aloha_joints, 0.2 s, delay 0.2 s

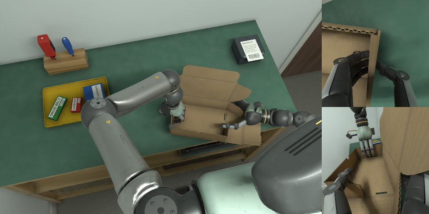R joints 1 48 -37 90 -25 38 114, 452 -130 895, 38 92 -10, 92 -38 -4, 110, tips 0 -64 145, 23 64 147, 0 63 147, -23 63 147. L joints 74 24 -102 89 -68 -16 45, 501 95 855, 4 -2 -100, 33 94 -1, 8, tips 0 5 139, 23 -20 144, 0 -21 144, -23 -21 144. Torso joints 845. Base. Camera 48 245 2004, 40 -9 -91, -22 -98 0
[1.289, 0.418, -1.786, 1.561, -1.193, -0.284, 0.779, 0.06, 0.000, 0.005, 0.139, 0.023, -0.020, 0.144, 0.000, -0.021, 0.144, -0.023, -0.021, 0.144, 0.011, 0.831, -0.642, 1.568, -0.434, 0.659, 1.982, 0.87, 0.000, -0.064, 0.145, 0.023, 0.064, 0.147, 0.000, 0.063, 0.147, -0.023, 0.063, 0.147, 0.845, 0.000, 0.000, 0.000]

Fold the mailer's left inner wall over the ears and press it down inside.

[1.288, 0.413, -1.785, 1.560, -1.191, -0.282, 0.780, 0.00, 0.000, -0.013, 0.132, 0.023, -0.011, 0.142, 0.000, -0.009, 0.142, -0.023, -0.009, 0.142, 0.014, 0.828, -0.649, 1.561, -0.429, 0.659, 1.963, 0.86, 0.000, -0.063, 0.145, 0.023, 0.062, 0.147, 0.000, 0.063, 0.147, -0.023, 0.063, 0.147, 0.845, 0.000, 0.000, 0.000]
